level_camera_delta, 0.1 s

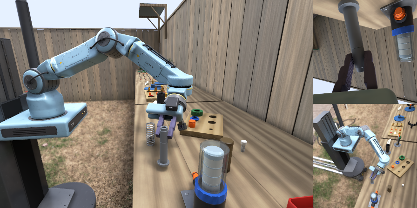R 30 198 398, -25 54 -80, 95 0 -30, 20. Camera 304, 0 28 96, 100 1 0

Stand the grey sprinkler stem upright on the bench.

R500509500500500500490
